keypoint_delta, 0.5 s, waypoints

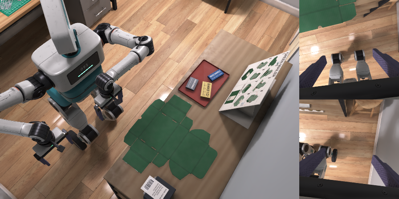R -401 1177 358, 0 100 0, -65 0 -76, 128. L -175 1176 588, 0 100 0, -65 0 -76, 128. Base. Camera 1348, 2 88 48, 100 -2 0

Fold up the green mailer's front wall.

R499499501500501499500501499 L499499501500501500500500500 B576502527
